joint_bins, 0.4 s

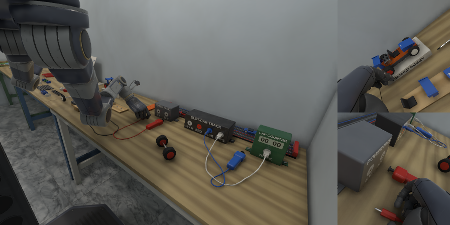R joints -47 39 10 57 -45 -106 126, 499 -6 8, 26 0 -97, 2 -100 0, 15, tips 17 26 106, 18 68 108, 6 44 74, -10 40 66, -21 39 59. L joints 80 53 -36 86 55 -94 -25, 427 538 196, 0 0 -100, -100 0 0, 96, tips 15 12 123, 21 -106 124, 4 -106 125, -13 -107 122, -28 -104 102. Torso joints 583. Base. Camera -59 -620 414, 72 56 -41, 62 -78 4

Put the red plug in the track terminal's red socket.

129 127 129 121 130 134 130 38 128 128 128 128 128 128 128 128 128 128 128 128 128 128 128 128 128 128 128 128 128 128 255 128 128 128 128 128 128 128 128 128 128 128 128 128 128 128 128 128 128 128
